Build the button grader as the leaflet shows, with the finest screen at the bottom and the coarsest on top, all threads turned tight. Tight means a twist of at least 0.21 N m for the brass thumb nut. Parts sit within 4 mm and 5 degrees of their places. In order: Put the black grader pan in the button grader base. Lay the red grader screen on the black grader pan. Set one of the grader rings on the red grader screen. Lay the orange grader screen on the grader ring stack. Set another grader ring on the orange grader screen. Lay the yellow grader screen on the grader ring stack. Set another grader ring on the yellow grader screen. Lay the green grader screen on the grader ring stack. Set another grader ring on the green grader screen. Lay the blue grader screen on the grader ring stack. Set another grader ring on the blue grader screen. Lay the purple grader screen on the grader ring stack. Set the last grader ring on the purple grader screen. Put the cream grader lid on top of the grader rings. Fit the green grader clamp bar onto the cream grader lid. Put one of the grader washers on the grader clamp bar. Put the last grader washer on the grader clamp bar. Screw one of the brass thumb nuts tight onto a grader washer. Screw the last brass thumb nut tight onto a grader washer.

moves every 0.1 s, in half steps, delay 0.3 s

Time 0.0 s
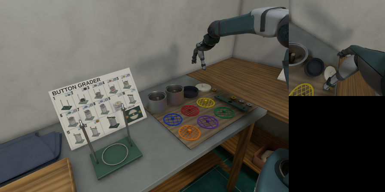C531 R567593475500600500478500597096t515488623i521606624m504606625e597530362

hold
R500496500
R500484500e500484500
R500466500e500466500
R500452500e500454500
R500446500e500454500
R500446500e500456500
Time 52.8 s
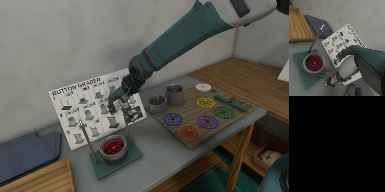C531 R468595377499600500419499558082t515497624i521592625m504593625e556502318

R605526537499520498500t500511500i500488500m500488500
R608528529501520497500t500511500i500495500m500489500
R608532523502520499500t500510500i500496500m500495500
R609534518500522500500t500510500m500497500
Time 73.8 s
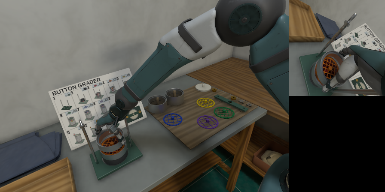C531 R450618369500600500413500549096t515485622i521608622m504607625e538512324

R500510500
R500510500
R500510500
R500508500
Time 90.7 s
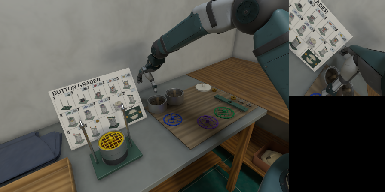C531 R492599435500600500446500584096t516475616i521619616m504620617e555513344

R521574526
R509556511502502499500
R503532503
R503512501500500500500
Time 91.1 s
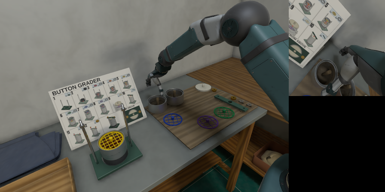C531 R501614449500600500454500589096t516475616i521619616m504620617e554523355

R502500499
hold
R500500500
R500510500
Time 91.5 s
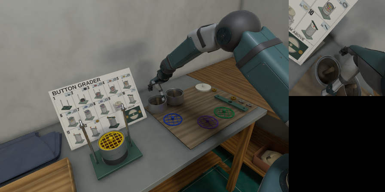C531 R502622450500600500454500589096t516475616i521619616m504620617e553526358

R500522500
R500536500
R500542500t500501501i500498502m500496503
R502540499t500505503i500496503m500495503
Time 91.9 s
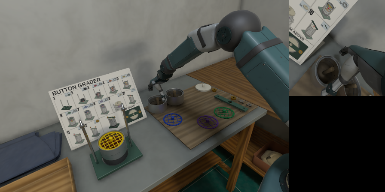C531 R502623450500600500454500589096t516475616i521619616m504620617e553526358

R502530499i500496503
R500518500i500498501m500499500
R500508500t500498499i500498501m500499500
Rt500501500
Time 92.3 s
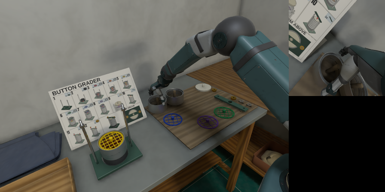C531 R502630450500600500454500589096t515476617i521617617m504617620e552530360

Rt500505501i500495502m500497501
R500498500t500501501i500496503m500496503
Rt500502502
Ri500503499m500496503
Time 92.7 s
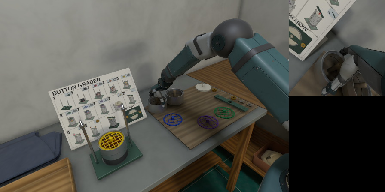C531 R502633450500600500454500589096t515479618i521614619m504615620e552531361

Rm500495503
Rt500500499m500495502
Rt500499499m500495501
Rt500501500i500498501m500499500
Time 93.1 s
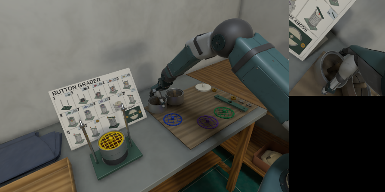C531 R502633450500600500454500589096t515481620i521612621m504611623e552531361

Rt500508503i500493503m500498500
Rt500515505i500488504m500496501
Rt500519505i500487504m500492501
Rm500491501
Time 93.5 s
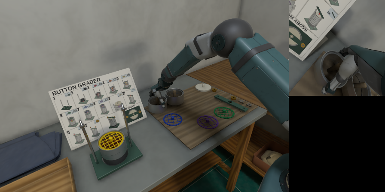C531 R502633450500600500454500589096t515481619i521614620m504606625e552531361

Rt500518504m500490501
Ri499490503
hold
R500500500t500516503
R500486500
R500466500
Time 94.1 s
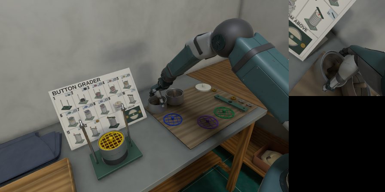C531 R502633450500600500454500589096t516486622i521609622m504606625e552531361

R498434501
R498410496
R491396484500498500500
R482396471500496500500t498515503i500489504m501489502
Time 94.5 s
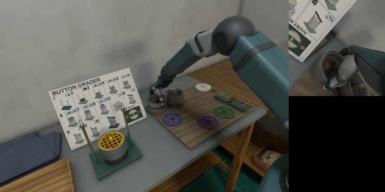C531 R502628450500600500454500589096t516487622i521609622m504607625e552529360

R472402458500492500500
R462410447500490500500
R457420434500488500500
R451428428500486500500
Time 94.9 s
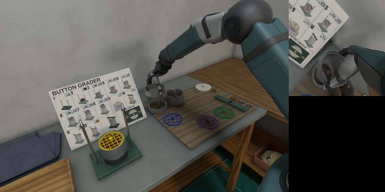C531 R500607446500600500452500588096t516487622i521610622m504607625e555520352

R450436424499486498500
R445442419497484499500
R444448416498484501500
R443452414500484500500
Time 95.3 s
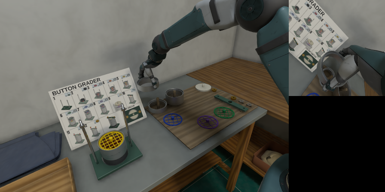C531 R491591432500600501444499583096t515486622i522610622m504606626e556511341

R442456412500482500500
R439458411500482500500
R439460409500482500500t499514503i498488503
R439462409500480500500
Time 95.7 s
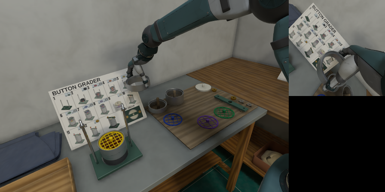C531 R480581415500600500435500576096t515486622i522610622m504606626e557506331

R438466408499480498500
R438470408497480499500
R438478408498480501500
R440490407500480500500
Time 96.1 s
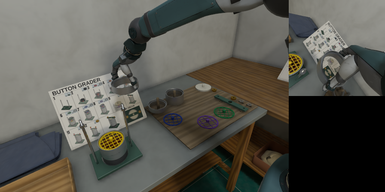C531 R468573397500600501425499566096t515486622i521609622m504606626e557503323

R446510415500482500500
R455532431498486501500
R467558451498490501500
R480580470500494500500
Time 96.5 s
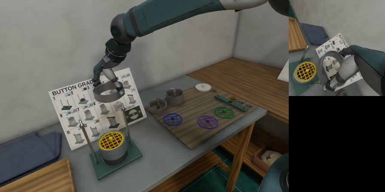C531 R456569378500600500416500554096t515486622i521609622m504606626e555502318

R490600483
R497608493
R499606498
R500600500
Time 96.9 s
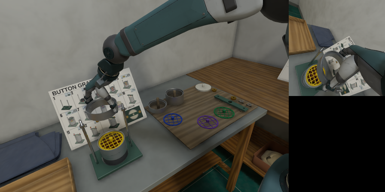C531 R450583370501600500413500549096t515486622i521609622m504606626e551503317

R500580500
R502554499501500502500
R502528499
R502512499
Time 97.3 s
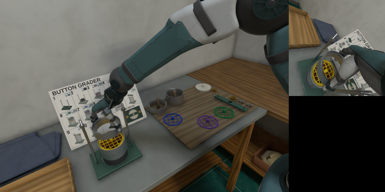C531 R450604369500600500413501549096t515486622i521609622m504606626e544507321

hold
hold
hold
R500500500t500513503m501488501
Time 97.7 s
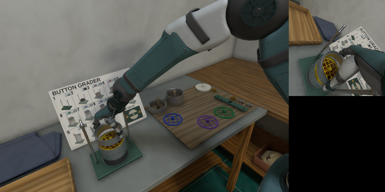C531 R450610369500600500413500549096t515486622i521609622m504606626e541509322

R500504500
R500508500
R500510500
R500510500
R500510500
R502510499
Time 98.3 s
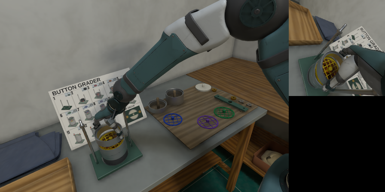C531 R450611369500600500413500549096t516486622i521608622m504606626e541510322

R502510499
R500510500
R500510500
R500508500
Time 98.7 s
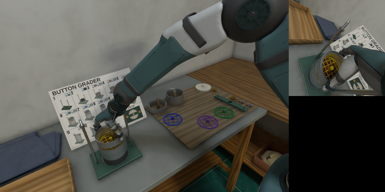C531 R450614369500600500413500549096t516485622i521608622m504606626e540510323

hold
hold
Rt498513502
hold
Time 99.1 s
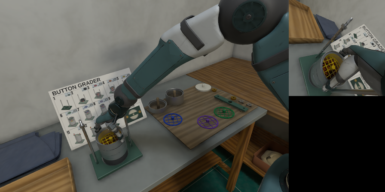C531 R450616369500600500413500549096t516485622i521608622m504606626e539511323

Rt499508502i499493502m501493501
R500500500t499500500i500498500m500498500
Rt500497499i500501499m500501499
Rt500496498i500503498m500503498
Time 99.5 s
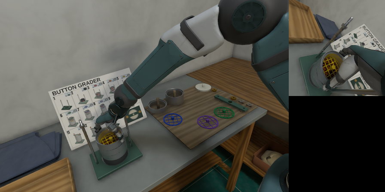C531 R450616369500600500413500549096t516487622i521609622m504606626e539511323

Rt500494496i500508495m500511493
Rt501492495i500509494m500511493
Rt498495497i500504498m500507495
Rt499498499
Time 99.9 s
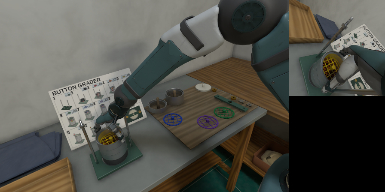C531 R450616369500600500413500549096t516482620i521611620m504609624e539511324

R500492500
R500472500i500500501
R503448501
R511424504500502500500
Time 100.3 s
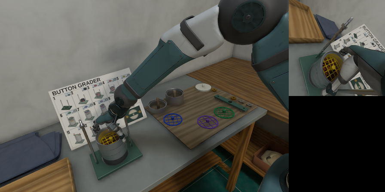C531 R450616369500600500413500549096t515477617i521617617m504618618e539511323

R525414511500504500500t500506504i500490506m500491506
R549418519499508498500t500512506i500486507m500489507
R571432529499512498500t500511506i500486507m500488506
R587450537500516500500t500508503i500487503m500488502
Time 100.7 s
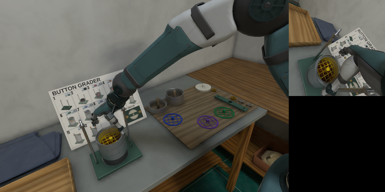C531 R451604370499600500413499550096t515477617i521617618m504618618e544508321

R598468541500518500500t500512503m500488501
R603482543499518498500t500512501i500487500m500487500
R606492544499520498500t500513501i500488500m500487500
R607500546500522500500i500488500m500488500
